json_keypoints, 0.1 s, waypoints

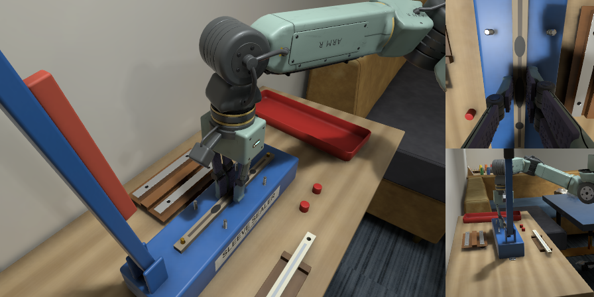R 652 172 80, 0 0 -100, 98 18 0, 16. Base. Camera 394 417 461, 58 -51 -63, -67 -74 -2
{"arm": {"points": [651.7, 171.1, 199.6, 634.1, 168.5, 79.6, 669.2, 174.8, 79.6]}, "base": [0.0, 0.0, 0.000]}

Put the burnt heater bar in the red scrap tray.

{"arm": {"points": [651.4, 171.0, 202.6, 638.1, 169.0, 82.6, 665.4, 174.0, 82.7]}, "base": [0.0, -0.3, 0.000]}
